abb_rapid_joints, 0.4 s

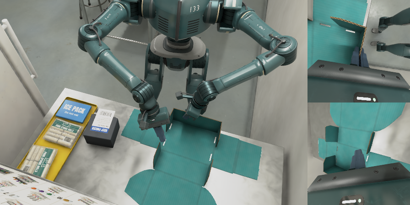R joints 98 20 -108 78 -83 48 48, 591 -5 127, 31 38 -87, 22 -92 -32, 0. L joints 99 34 -116 103 -73 54 -42, 432 80 64, -7 -30 -95, -98 20 1, 2. Torso joints 443. Base. Camera 1072 44 1005, -59 -10 -80, -15 99 -1
T_ROB_R: MoveAbsJ [98.0,19.7,-108.1,78.1,-82.8,47.6,48.0], vmax, fine, tool0;
T_ROB_R: g_MoveTo 0.0;
T_ROB_L: MoveAbsJ [99.1,34.4,-115.9,102.5,-73.5,54.4,-42.3], vmax, fine, tool0;
T_ROB_L: g_MoveTo 2.5;
Set_torso [443.1];
Set_base [0.0,0.0,0.0];

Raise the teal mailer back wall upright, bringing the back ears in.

T_ROB_R: MoveAbsJ [92.4,22.3,-104.6,71.3,-84.7,38.5,24.5], vmax, fine, tool0;
T_ROB_L: MoveAbsJ [98.8,34.2,-115.8,102.1,-73.1,54.7,-42.8], vmax, fine, tool0;
T_ROB_L: g_MoveTo 1.4;
Set_base [0.1,0.0,0.0];
